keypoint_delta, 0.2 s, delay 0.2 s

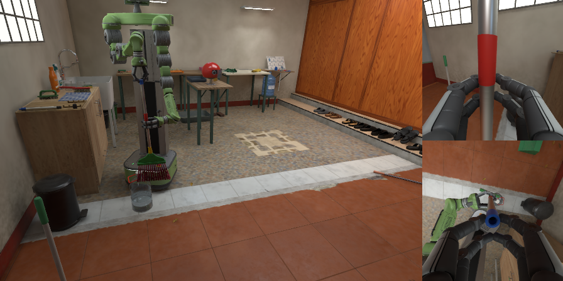R -468 255 1620, -1 100 0, -86 0 -50, 17, tips 18 -17 147, 18 17 147, -18 6 143, -18 -5 143. L -470 562 1605, -78 0 -62, -62 0 78, 1, tips 18 8 146, 18 -9 145, -18 -9 145, -18 7 145. Base. Camera 1347, 1 39 92, 100 -2 0

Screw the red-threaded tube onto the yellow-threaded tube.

R500499499487499493512500508t500511495i500485493m500497498r500503498 L500500500503500496497500503t500488495i500515493m500514493r500484493 B500500500
